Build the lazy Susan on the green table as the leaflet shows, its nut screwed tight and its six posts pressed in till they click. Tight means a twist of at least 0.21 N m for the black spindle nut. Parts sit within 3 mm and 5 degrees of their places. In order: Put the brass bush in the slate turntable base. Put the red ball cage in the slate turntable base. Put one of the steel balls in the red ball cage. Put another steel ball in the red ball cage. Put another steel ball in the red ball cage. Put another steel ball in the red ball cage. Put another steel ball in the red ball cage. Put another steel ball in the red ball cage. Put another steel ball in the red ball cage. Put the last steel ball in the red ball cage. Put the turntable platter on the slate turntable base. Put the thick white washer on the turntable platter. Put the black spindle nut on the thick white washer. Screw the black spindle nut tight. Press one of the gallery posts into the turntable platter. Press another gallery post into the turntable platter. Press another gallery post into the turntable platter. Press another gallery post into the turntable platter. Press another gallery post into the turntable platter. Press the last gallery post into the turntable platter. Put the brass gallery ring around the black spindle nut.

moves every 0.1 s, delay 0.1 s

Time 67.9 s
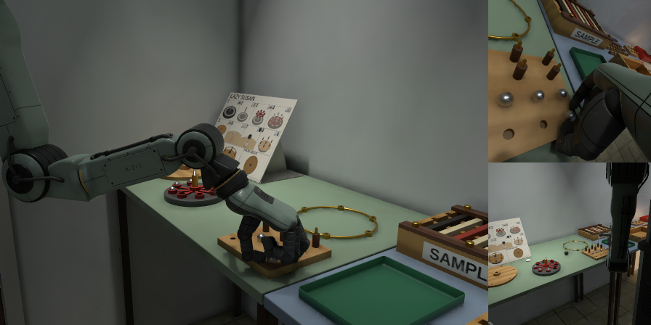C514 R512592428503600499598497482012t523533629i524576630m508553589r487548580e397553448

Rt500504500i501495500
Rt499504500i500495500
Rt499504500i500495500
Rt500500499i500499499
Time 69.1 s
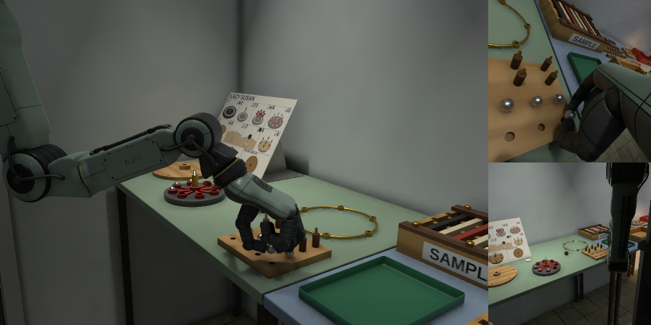C514 R511585430504600499598496482005t522537629i525570631m508553581r487548573e397553449

R478490538500495500500m500500497r500501497
R475496543500493501500m500500497r500501497
R475499544500491501500
R475500545500489501500m500501498r500501498
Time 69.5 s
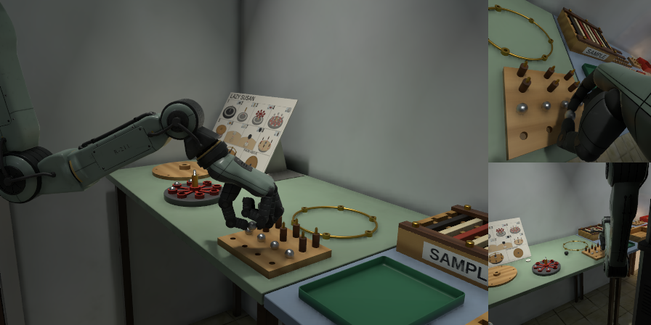C514 R500581449504600499600496492005t522537629i525570631m508553577r487550568e387555453

R474499545501488501500
R474499545501488500500
R474500545501488500500
R474500545501488501500
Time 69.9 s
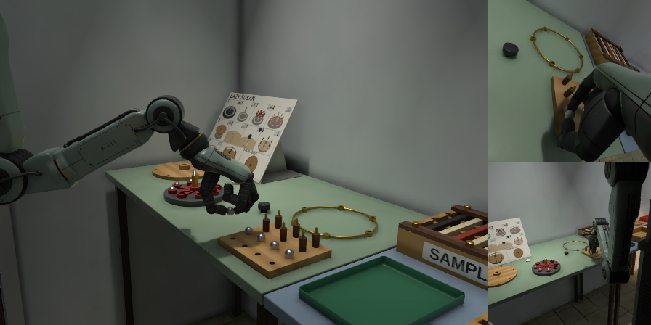C514 R489581469504600499599496510006t522537629i525570631m508554576r487551567e377556455

R475500544501488501500
R475500545501488501500
R474500545501488501500
R474499545501488500500
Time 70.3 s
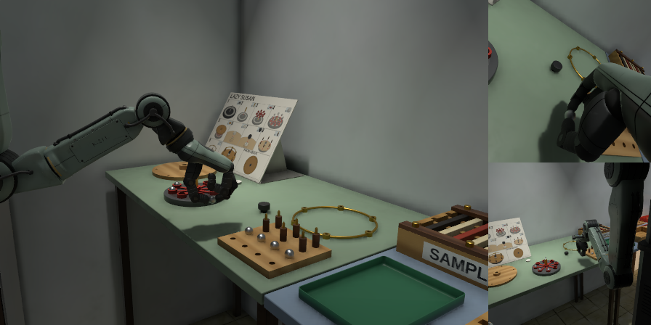C514 R479581487504600500597497526006t522537629i525570631m508554576r487551567e372556455

R474499545501488500500
R475499545501488501500
R475500545501488501500
R475502545501491501500
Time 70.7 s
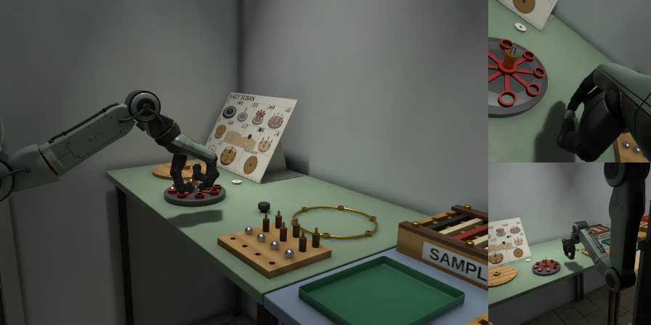C514 R466580509504600500590497544006t522537629i525570631m508554576r487551567e369556453

R475504543501494501500
R480510536501496500500
R486516526501497500500
R493517513
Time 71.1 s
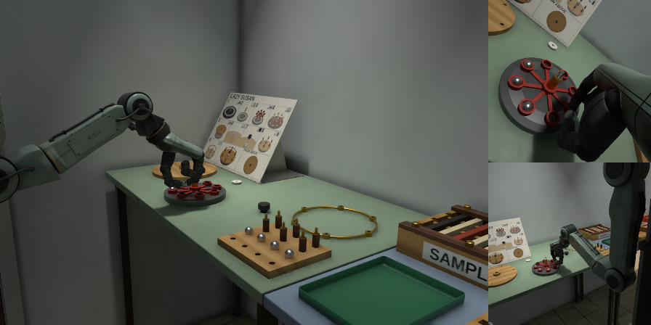C514 R458583523504600500587497550006t522537629i525570631m508554576r487551567e370556453

R498515504
R500509500
hold
R500500500501500500500
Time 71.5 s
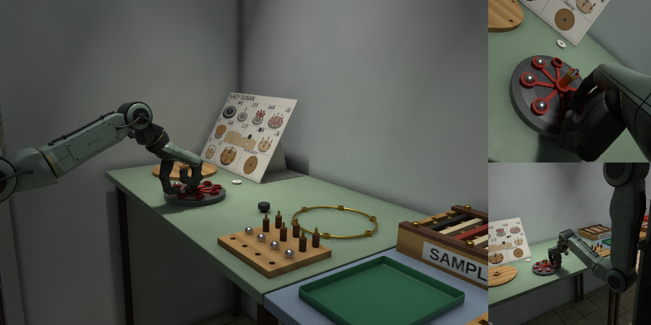C514 R457588525503600501586497551006t522537629i525570631m508554576r487551567e369556452

hold
Rt501503499i501496499r500501500
Rt500501500i500499500
R500499500t500499500i500501500r500499500
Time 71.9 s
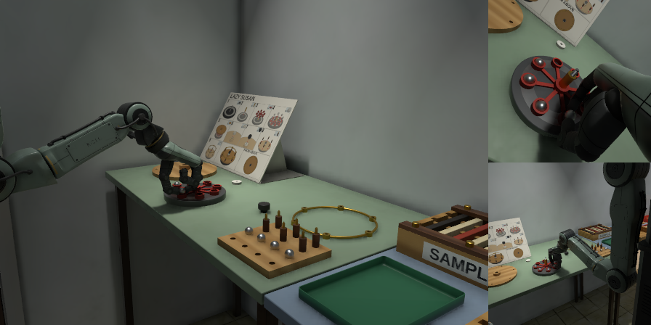C514 R457588526503600502586496551006t522537629i525570631m508554576r487552567e368556452

Rr500499500
R500499500t500499499i500501499
R500493500t500499500
R502487498t500497500i499504500m500499502r500500502
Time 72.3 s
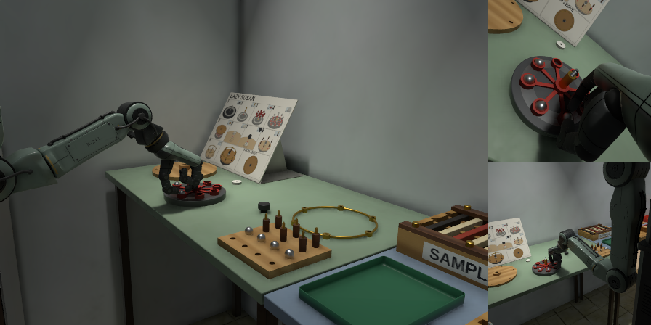C514 R457588525503600502586496550008t522536628i525572630m508554576r487551567e368556452

R509483488500502500500t500494500i499509500m500499507r500499506
R516482477500504500500t500492500i498511500m500498509r500497508
R523486467500508501500t500492502i499510500m500499509r500498508
R528492460499512501500t500496500i499506500m500500506r500500506
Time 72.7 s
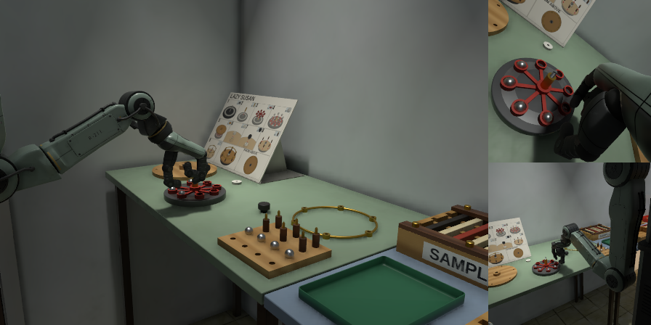C514 R462581518503600502588496547020t522528629i523582630m508552584r487548574e370556453

R531496458499515500500t500500499m500501504
R531497457499517499500t500501499r500500502
R531498457499518499500
R531498457499518500500
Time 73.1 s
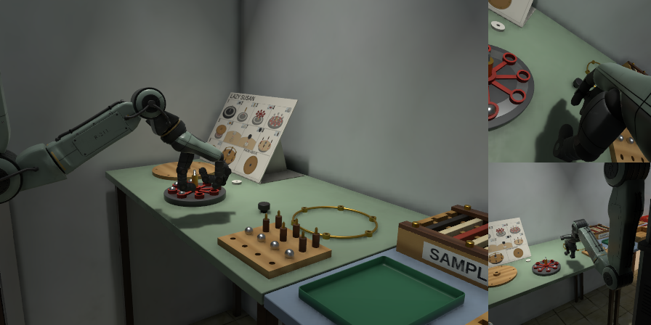C514 R475579499503600501597497525024t522526629i522586631m508553589r487548579e372556455

R531497457499518500500
R531498457499518499500
R531498457499517499500
R531499458499516500500
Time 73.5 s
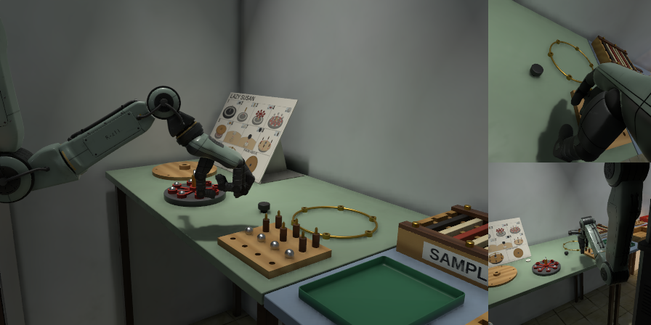C514 R489578480503600501600497498024t522526629i522586630m508553589r487548580e379556456

R529502460499513500500
R526506465499509499500
R517510477499505499500
R508512489
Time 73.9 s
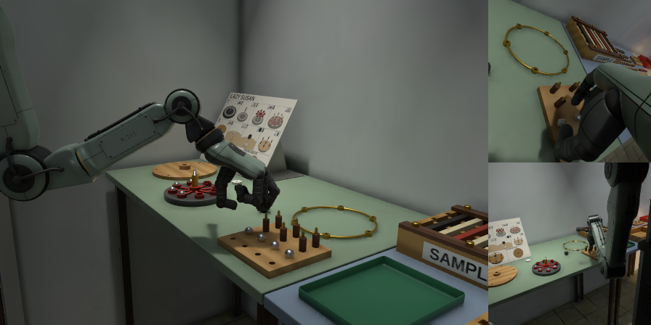C514 R500579464503600500598497481024t522526629i522586630m508553589r487548580e388555456

R503508497
hold
R500500500
hold
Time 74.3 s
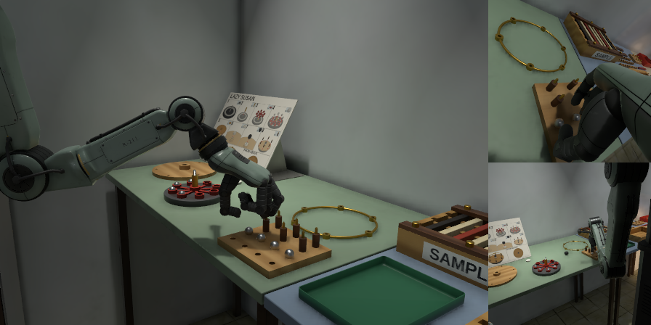C514 R501582462503600499598497481024t522526629i522586630m508553589r487548580e389555456

R499501500t500502500i500498500
R499508500t500505500i501495500
R500515500
R500519500i501495500
R500520500t500502500i500495500
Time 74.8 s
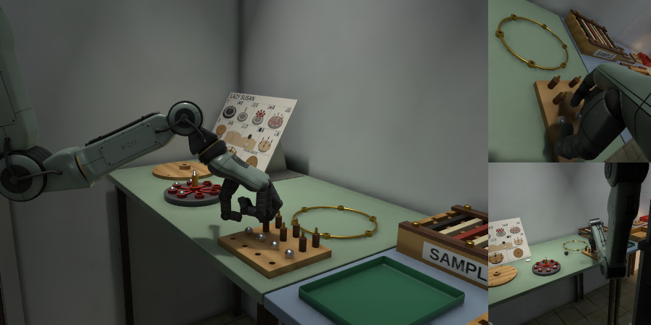C514 R501586462503600499598497481017t522531629i523581630m508553589r487548580e387555456

R500514500i500495500
R500507500t500502500i500495500
R500503500t500503500i501495500
Rt500504500i501495500
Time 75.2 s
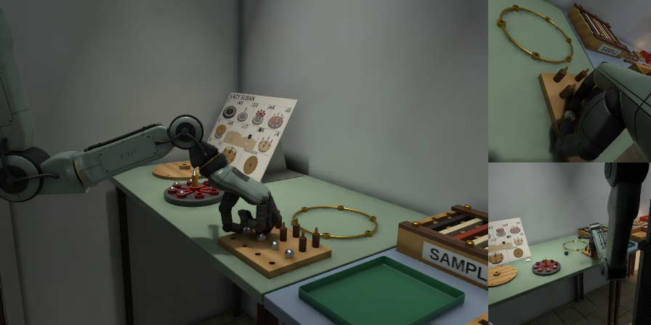C514 R501592462503600499598497481012t522533629i523576631m508553589r487548580e386555456

Rt500504500i501495500
Rt500504500i500495500
Rt500499500i500499500
Rt500501499i500498499m500500499r500500499
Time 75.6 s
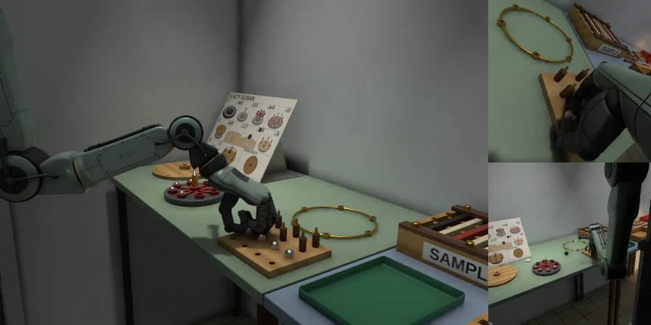C514 R501592462503600499598497481006t522536629i524570631m508553589r487548580e386555456

Rt501503498i501497498m500500496r500500496
Rt500504498
R499499500t500505498i501495498m500500496r500500496
R500494500t500504499m500500496r500500497
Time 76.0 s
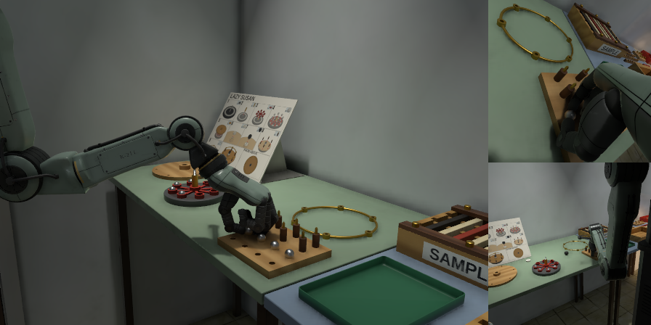C514 R501592462503600499598497481005t523537628i525570630m508553585r487548576e386555456

R500487500m500500496r500500497
R500478501m500500496r500501497
R498472504
R492475515500498500500m500500497r500501497
